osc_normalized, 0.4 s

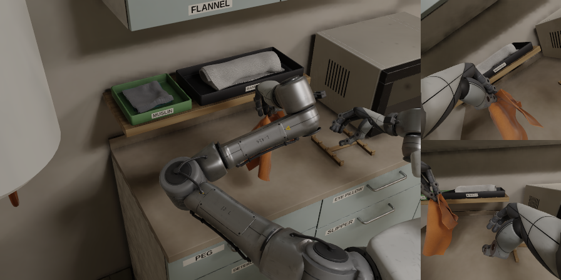R 604 -72 215, 21 64 -74, 97 -5 23, 41, tips 14 22 134, 25 79 136, 6 79 135, -12 80 132. L 662 139 297, 32 -3 -95, -94 -16 -31, 0, tips 18 -45 133, 27 -56 136, 9 -54 136, -11 -51 132. Base. Camera -330 543 996, 78 -18 -61, -23 -97 -1

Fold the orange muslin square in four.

[-0.056, 0.156, 0.041, 0.171, -0.005, -0.281, 0.22, 0.000, 0.000, 0.000, 0.000, 0.000, 0.000, 0.000, 0.000, 0.000, 0.000, 0.000, 0.000, 0.002, 0.002, -0.001, 0.000, 0.000, 0.000, 1.00, 0.000, 0.000, 0.000, 0.000, 0.000, 0.000, 0.000, 0.000, 0.000, 0.000, 0.000, 0.000, 0.000, 0.000, 0.000]
